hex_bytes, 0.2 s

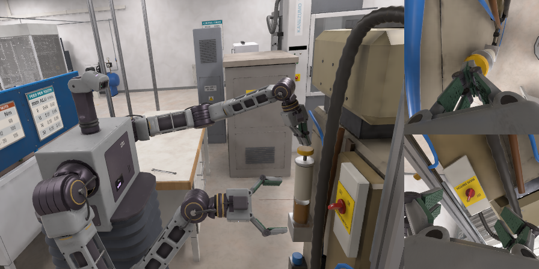R 179 438 590, 100 1 -9, 7 -71 70, 112. L 380 440 1005, 37 93 -6, -89 33 -33, 0. Camera 1729, -3 36 93, 100 8 0

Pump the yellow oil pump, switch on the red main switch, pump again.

8008008008008008000007D684A8E2800800800FF5
